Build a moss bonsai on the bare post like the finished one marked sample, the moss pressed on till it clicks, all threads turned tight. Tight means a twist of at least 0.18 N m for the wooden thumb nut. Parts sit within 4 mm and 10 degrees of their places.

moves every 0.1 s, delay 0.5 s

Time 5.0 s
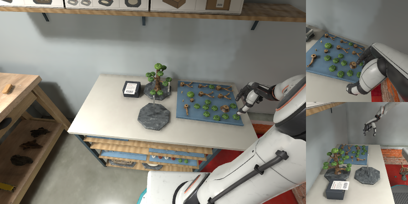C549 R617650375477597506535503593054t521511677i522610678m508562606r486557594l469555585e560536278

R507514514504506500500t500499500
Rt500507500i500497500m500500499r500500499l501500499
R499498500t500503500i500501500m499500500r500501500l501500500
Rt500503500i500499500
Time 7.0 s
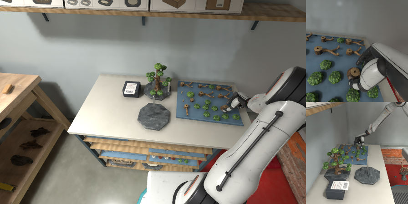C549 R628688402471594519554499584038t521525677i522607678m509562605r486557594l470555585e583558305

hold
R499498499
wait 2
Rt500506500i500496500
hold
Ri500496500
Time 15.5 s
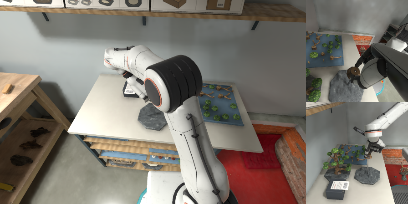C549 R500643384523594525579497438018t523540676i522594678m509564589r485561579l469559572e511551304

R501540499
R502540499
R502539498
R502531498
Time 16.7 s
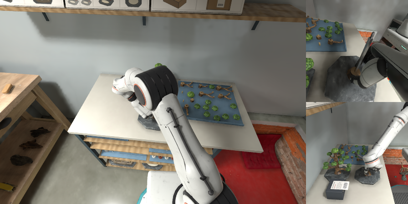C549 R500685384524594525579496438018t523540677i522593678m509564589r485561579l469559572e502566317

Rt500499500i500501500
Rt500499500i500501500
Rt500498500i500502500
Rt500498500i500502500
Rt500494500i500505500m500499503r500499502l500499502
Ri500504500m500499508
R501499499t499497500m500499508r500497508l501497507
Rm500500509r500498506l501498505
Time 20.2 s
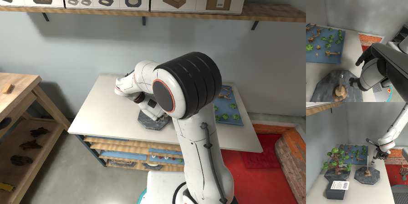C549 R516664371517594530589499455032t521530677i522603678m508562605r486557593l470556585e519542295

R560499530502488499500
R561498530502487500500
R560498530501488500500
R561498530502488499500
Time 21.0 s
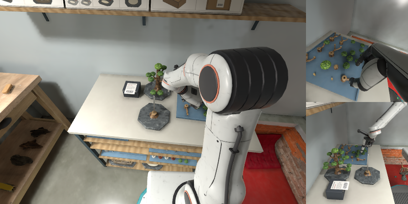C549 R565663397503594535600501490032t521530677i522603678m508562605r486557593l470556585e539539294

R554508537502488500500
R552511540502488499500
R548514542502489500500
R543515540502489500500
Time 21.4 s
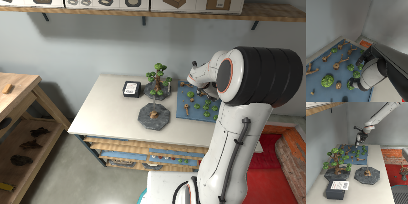C549 R589663411495594535600501509032t521530677i522603678m508562605r486557594l470556585e549543301

R537515537502490499500
R531514533502492499500
R524511526502494499500
R518507519502495499500
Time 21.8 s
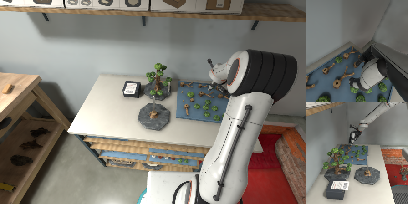C549 R611668428487593534596503528032t521530677i522603678m508562605r486557594l470556585e562554313

R511503510
hold
hold
hold
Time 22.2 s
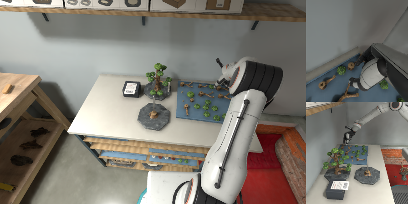C549 R624675444481593531590504542032t521530677i522603678m508562605r486557594l470556585e571568323

hold
hold
R498499499
hold
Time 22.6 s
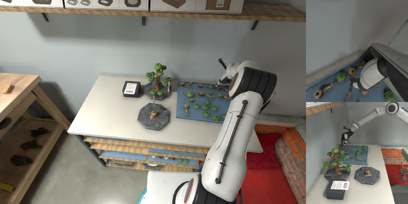C549 R628676448480593532589503546032t521530677i522603678m508562605r486557594l470556585e573571325

R499499500
hold
hold
R502504503
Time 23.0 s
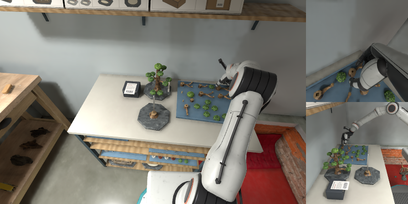C549 R628676448481593532589503545032t521530677i522603678m508562605r486557594l470556585e573571325

R505510507
R506516508499500501500
R506518508
R503518505
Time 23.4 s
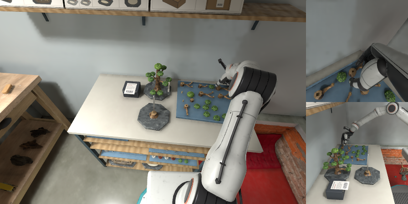C549 R628677448481593532589503545032t521530677i522603678m508562605r486557594l470556585e573571325

R501515501
R500510499
R500506499
hold
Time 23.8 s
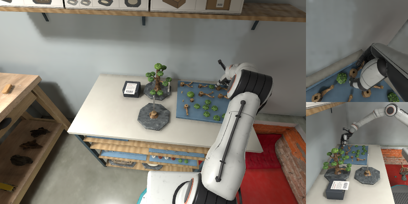C549 R630682452480593531589504545032t521530677i522603678m508562605r486557594l470556585e575579329

R499500499
hold
hold
hold
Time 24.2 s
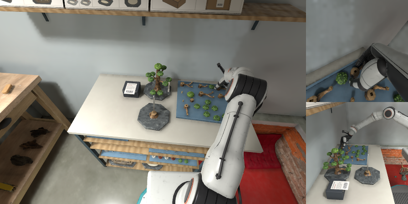C549 R630688453480593531589504546032t521530677i522603678m508562605r486557594l470556585e576582330

hold
R499498499
hold
hold
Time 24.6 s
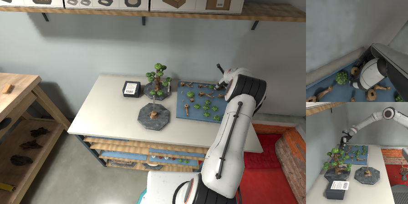C549 R630689453480593531589504545032t521530677i522603678m508562605r486557594l470556585e576582331

hold
Rt500506500i499496500
hold
Rt500506500
Rt500505500i500495500
Rt500504500
Rt500504500i500495500
Rt500499500i500495500
Ri500495500
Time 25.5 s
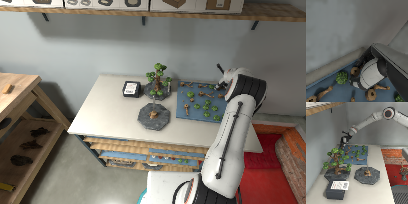C549 R630689453480593531589504545026t522535677i521601678m508561605r486557594l470556585e576582330

Ri500495500
Ri500495500
Ri500495500
Ri500494500
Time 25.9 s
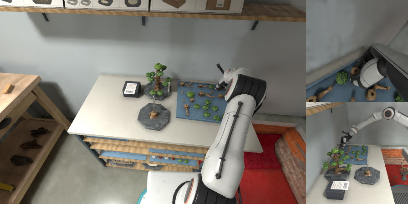C549 R630689453480593531589504545020t522538677i522597678m508561605r486557594l470556585e576582331

Rt500504499i500497499
Rt500509498i500494498m500500498r500500498l500500498
Rt501513497i501490496m501500495r500500496l501500496
Ri501489497r500500496
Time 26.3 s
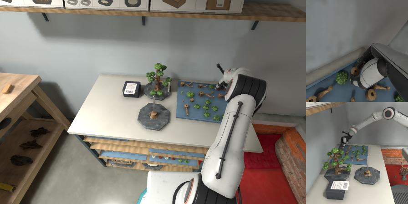C549 R630689453480593531589504545020t522536677i522592678m508561605r486557594l470556585e576582330

Rt501509498i501491497m500500495r500500496l501501496
Rt500505499i500495499m500500496r500500496l501501496
Rm500500496r500501496
Rm500500496r500501496l500501497
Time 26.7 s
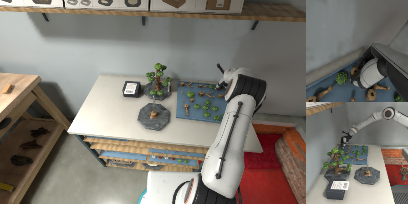C549 R630689453480593531589504545018t521537676i522590678m509562604r486557592l470556584e576582330

Rm500500496l500501497
R499497498m500501497r499501497
R499493498
R500487499r499502499
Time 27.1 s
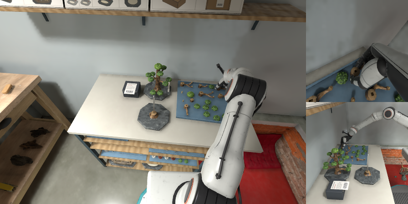C549 R630689453480593531589504545018t521538676i522590678m509562598r486557587l470557579e576582330

R500481499t500506499i501492498m500500499r500502499l500501499
R498475496500497500500t500505499i501493498
R494472491500493500500
R492470487500490500500t500506499
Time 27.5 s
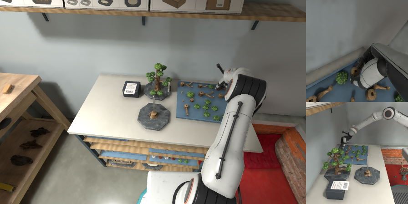C549 R630688452480593531589504545018t522538676i521591678m510563593r486558583l470558575e576582330

R491474485500488500500t500508499i501493498m500501499r499501499
R491477484500486500500t500509498i501492498m500501498r499501498l500500499
R490476482500485500500t501511498i502490498l500500498
R488474480500484501500t501512497i502489497m499500498r500501498
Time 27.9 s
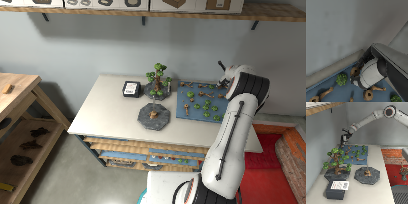C549 R630680451479593531588504548018t521537676i521590678m510563592r486560582l469559575e575575327

R487472478500482501500t501512497i502487496
R486469477500480501500
R484463474500477501500i501488497
R482459470500475501500
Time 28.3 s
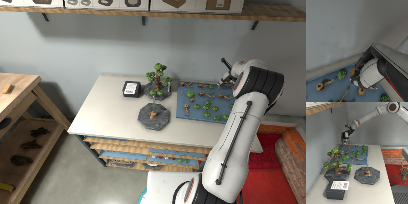C549 R626669445475593527577503563018t521538676i522590678m510564591r485560581l469559574e575566320

R480456466499472501500
R476454465499470501500
R472455463500469501500
R465460463499469502500
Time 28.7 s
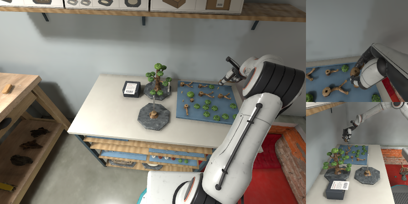C549 R620657435470593519557502582018t521538676i522590678m509564590r486561580l469559573e574557311

R459467464498469502500
R453476467498469502500
R446483469499469502500
R444490471499470502500
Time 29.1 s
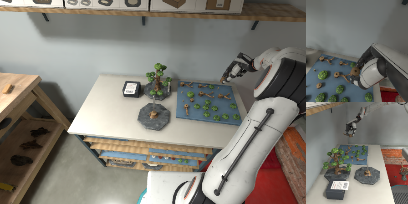C549 R610639420466594505519501598017t521538676i521590678m509564589r486561580l469559573e572550301

R441495473498469502500
R440499474498469502500
R439500474498469502500
R439500474498470501500
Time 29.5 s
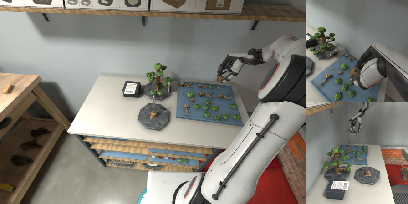C549 R592626404468594490474501597017t521538676i521590678m509564589r486561580l469559573e567545297

R439499474498470501500
R439499474498470502500
R439500473498469502500
R438500475499469501500
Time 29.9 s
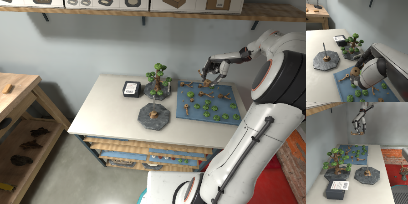C549 R567625391476594477434501575017t521538676i521590678m509564589r486561580l469559573e560542296

R436501478499470501500
R437505487498470502500
R437509500498470502500
R445512514499473501500
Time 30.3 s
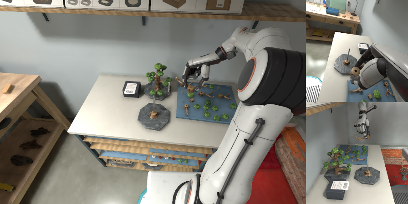C549 R542625379489594468408502539017t521538676i521590678m509564589r486561580l469559573e551541296

R456514522499476501500
R467514526499480501500
R477512526499483501500
R484509522500486501500
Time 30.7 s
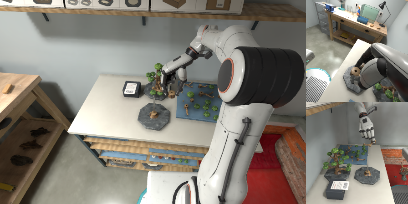C549 R516626372504594466400502493017t521538676i521590678m509564589r486561580l469559573e541543303

R489507516501490501500
R493504509501494501500
R498502503
Rt501510498i502489497m500501499
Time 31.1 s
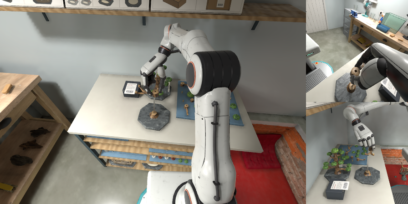C549 R498632382515594469409501459017t521538676i521590678m509564589r486561580l469559573e531559322

R502499499t500506499i501493498
Rt501504499i501494498m500500501
Rm500499502r500500501l501500501
Rt501505499m500499503r500499502
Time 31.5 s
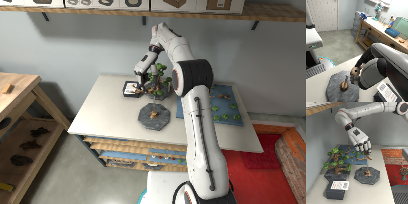C549 R494635388519594471415500447017t521538676i521590678m509564589r486561580l469559573e528566328

R503499499l501499502
hold
hold
hold
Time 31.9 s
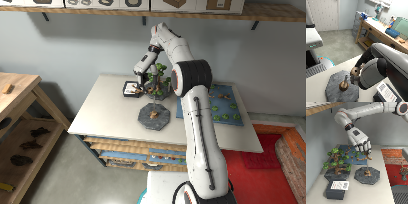C549 R494635388518594471415501447019t521537676i522590678m509564589r486561580l469559573e528566328

R505498496
R510498492501500501500
R514498488502501502500
R515498487502501502500t500507499m500500501
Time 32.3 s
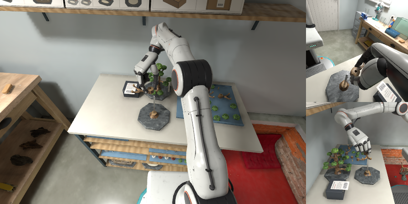C549 R494635388518594471415501447018t521537676i522590678m509563591r486560582l469558574e528566328

R509500491t500508499i501493499m500501500l501501499
R504502496t500509498i501491498m500501499r500501498l500501499
R501504499500500500500t501510498i501489497m500501498l500501498
R501505499t501505499i501493498
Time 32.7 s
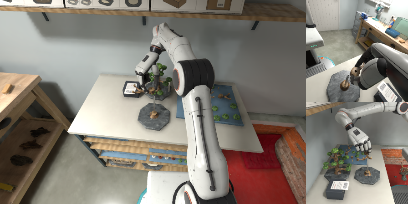C549 R498635386517595473415500448018t521537676i522590678m509563591r486560582l469558575e530562324

R501506499m500500501l501500500
R501508499i501494499m500499502r500500501l501500501
R501510499l501499502
R500510499r500499502
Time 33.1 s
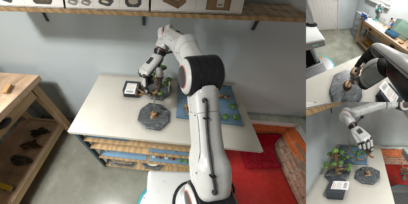C549 R500636384516595473415500448018t521538676i522591678m509564591r486560581l469559574e532559322

R500510499
R501508499
R501504499
R501500499
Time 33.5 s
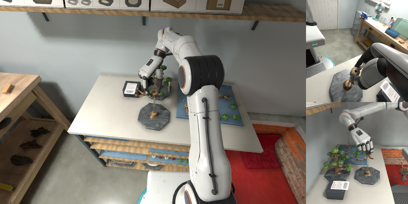C549 R500639384516595473415500448018t521538676i522591678m509563591r486561581l469559573e532560323

hold
hold
R501517499
R501536499
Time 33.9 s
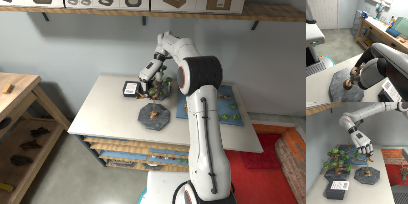C549 R500643384516595473415500448018t521538676i522591678m509563591r486560582l469558575e531561324

R501546499m500500501
R501543499t501507499i501492498m500501500r499501499l500501499
R502543499t500508498i501490497m500501499r499501498
R502541499t500510498i501489497m500501498l500501498
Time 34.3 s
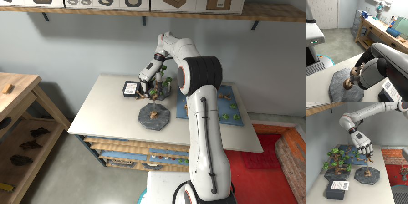C549 R500646384516595474415500448018t521538676i522591678m509563591r486560582l469558575e531561324

R501534499t500511498i501488497r500501498
R501527499t501512498i502487497
R501517499m500500499
R501510499t501510498i502489497
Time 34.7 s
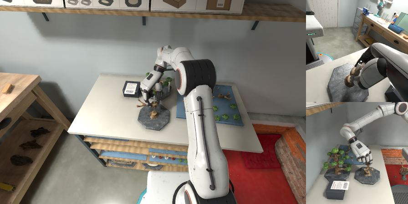C549 R500668384516595472415500448018t521538676i522590678m509564591r485561581l469559574e531568329

Rt501511497i501488496
R501500499t501507499i501491498r500500499
Rt500504499i500494498m500500501r499500500
Rm500500502r500499501l501500501
